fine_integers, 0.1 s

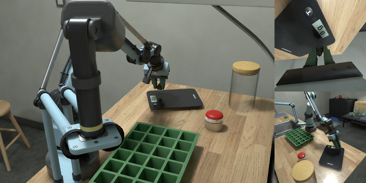R 420 320 65, 28 37 -89, -80 61 0, 24. Camera -48 -764 591, 29 86 -43, 94 -33 -3
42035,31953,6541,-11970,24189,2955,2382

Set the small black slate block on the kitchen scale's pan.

45556,28827,6692,-11474,24365,2804,38
